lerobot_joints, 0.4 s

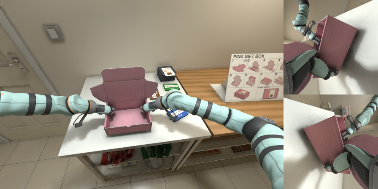R joints 51 50 -54 100 83 -46 -36, 534 -104 902, 50 5 -87, 1 100 7, 5, tips 14 29 104, 18 46 104, 3 47 105. L joints 92 54 -112 95 -28 7 74, 544 103 905, 49 -9 -86, 8 100 -6, 5, tips 13 -28 104, 18 -45 105, 3 -46 105. Torso joints 277. Base. Head -8 38. Camera 129 -14 1410, 72 -11 -68, -14 -99 1
{"right_j1.pos": 51.1, "right_j2.pos": 50.4, "right_j3.pos": -54.0, "right_j4.pos": 99.5, "right_j5.pos": 82.9, "right_j6.pos": -45.7, "right_j7.pos": -36.0, "right_grip.pos": 6, "right_thumb_x.pos": 13.5, "right_thumb_y.pos": 29.2, "right_thumb_z.pos": 103.8, "right_index_x.pos": 18.0, "right_index_y.pos": 46.3, "right_index_z.pos": 104.5, "right_middle_x.pos": 3.3, "right_middle_y.pos": 47.5, "right_middle_z.pos": 104.5, "left_j1.pos": 92.1, "left_j2.pos": 54.1, "left_j3.pos": -112.0, "left_j4.pos": 95.2, "left_j5.pos": -27.6, "left_j6.pos": 6.6, "left_j7.pos": 74.1, "left_grip.pos": 6, "left_thumb_x.pos": 13.0, "left_thumb_y.pos": -28.0, "left_thumb_z.pos": 103.8, "left_index_x.pos": 18.0, "left_index_y.pos": -45.4, "left_index_z.pos": 105.0, "left_middle_x.pos": 3.1, "left_middle_y.pos": -45.6, "left_middle_z.pos": 104.6, "t1.pos": 277.0, "forward.pos": 0.0, "left.pos": 0.0, "turn_left.pos": 0.0, "pan.pos": -8.0, "tilt.pos": 37.7}

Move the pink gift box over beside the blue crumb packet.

{"right_j1.pos": 51.2, "right_j2.pos": 50.4, "right_j3.pos": -54.1, "right_j4.pos": 100.5, "right_j5.pos": 81.7, "right_j6.pos": -46.2, "right_j7.pos": -34.3, "right_grip.pos": 0, "right_thumb_x.pos": 13.6, "right_thumb_y.pos": 39.8, "right_thumb_z.pos": 100.6, "right_index_x.pos": 17.3, "right_index_y.pos": 39.1, "right_index_z.pos": 101.6, "right_middle_x.pos": 3.5, "right_middle_y.pos": 44.3, "right_middle_z.pos": 103.3, "left_j1.pos": 92.0, "left_j2.pos": 55.2, "left_j3.pos": -111.9, "left_j4.pos": 96.4, "left_j5.pos": -27.7, "left_j6.pos": 6.2, "left_j7.pos": 73.9, "left_grip.pos": 0, "left_thumb_x.pos": 13.9, "left_thumb_y.pos": -39.9, "left_thumb_z.pos": 99.8, "left_index_x.pos": 17.2, "left_index_y.pos": -38.2, "left_index_z.pos": 101.8, "left_middle_x.pos": 3.3, "left_middle_y.pos": -43.3, "left_middle_z.pos": 103.7, "t1.pos": 277.1, "forward.pos": 39.1, "left.pos": -53.9, "turn_left.pos": 0.1, "pan.pos": -8.1, "tilt.pos": 37.6}
